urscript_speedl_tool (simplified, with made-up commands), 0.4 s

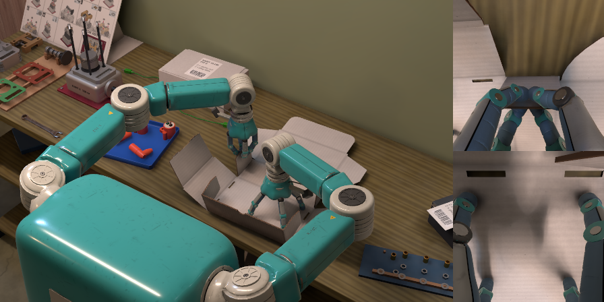R 113 1283 1272, -1 100 -1, -97 -1 -22, 126, tips 0 -73 123, 72 0 123, 0 72 124, -73 0 123. L 29 1228 1450, 3 100 1, -18 -1 98, 4, tips 0 9 123, 8 0 123, 0 -8 123, -8 0 123. Base. Camera 1296, -1 64 76, 100 1 0

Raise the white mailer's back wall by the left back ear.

right: speedl(in_tool([-0.002, -0.001, -0.016, -0.19, 0.19, 0.00]), a=5)
right: rq_move(27)
right: set_thumb([0.000, 0.000, 0.000])
right: set_index([0.004, 0.000, -0.001])
right: set_middle([0.000, 0.009, -0.003])
right: set_ring([0.000, 0.000, 0.000])
left: speedl(in_tool([0.053, -0.063, -0.018, -0.17, -0.15, -0.04]), a=5)
left: rq_move(255)
left: set_thumb([0.000, 0.000, 0.000])
left: set_index([0.000, 0.000, 0.000])
left: set_middle([0.000, 0.000, 0.000])
left: set_ring([0.000, 0.000, 0.000])
set_base([0.000, 0.000, 0.000])
